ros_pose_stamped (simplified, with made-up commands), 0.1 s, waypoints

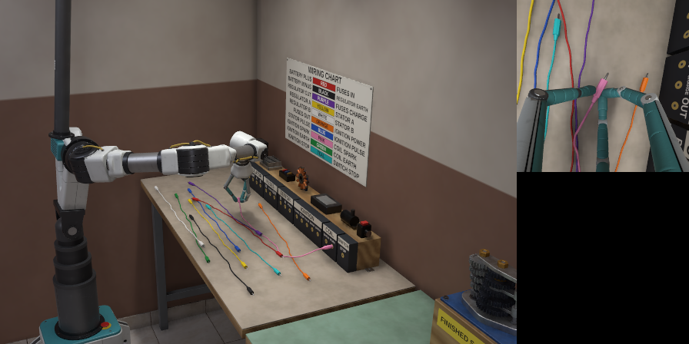R 658 -160 66, 14 33 -93, 93 -38 1, 5, tips 0 -19 198, 4 1 199, -3 1 198. Base. Camera -322 -2151 997, 44 83 -34, 88 -47 0
pose: {position: {x: 0.6579, y: -0.1601, z: 0.0663}, orientation: {x: -0.816, y: -0.548, z: -0.154, w: 0.100}}
gripper: {position: 0.0049}
thumb: {thumb_x: 0.0000, thumb_y: -0.0189, thumb_z: 0.1979}
index: {index_x: 0.0044, index_y: 0.0012, index_z: 0.1994}
middle: {middle_x: -0.0028, middle_y: 0.0014, middle_z: 0.1979}
base: {forward: 0.0000, left: 0.0000, turn_left: 0.000}

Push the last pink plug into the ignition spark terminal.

pose: {position: {x: 0.6603, y: -0.1849, z: 0.0741}, orientation: {x: -0.874, y: -0.450, z: -0.164, w: 0.082}}
gripper: {position: 0.0176}
thumb: {thumb_x: 0.0000, thumb_y: -0.0035, thumb_z: 0.1935}
index: {index_x: -0.0192, index_y: -0.0110, index_z: 0.1873}
middle: {middle_x: 0.0180, middle_y: -0.0103, middle_z: 0.1877}
base: {forward: -0.0002, left: 0.0001, turn_left: 0.000}
